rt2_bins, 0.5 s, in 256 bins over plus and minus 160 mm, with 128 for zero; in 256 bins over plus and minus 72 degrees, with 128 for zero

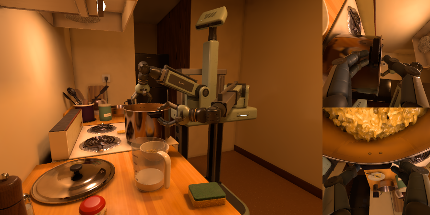R 18 -563 184, -38 -1 -93, 1 -100 1, 71, tips 0 -45 146, 12 43 147, -12 43 147. L 329 -533 180, -69 -72 -7, -4 -5 100, 33, tips 0 25 145, 12 -25 146, -12 -25 146. Camera 1079 -782 359, -93 31 -18, 32 95 -1

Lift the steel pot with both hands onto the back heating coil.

0 128 128 126 128 128 128 137 128 131 128 128 122 128 128 126 128 127 127 128 128 128 128 220 128 123 128 128 134 129 128 133 129
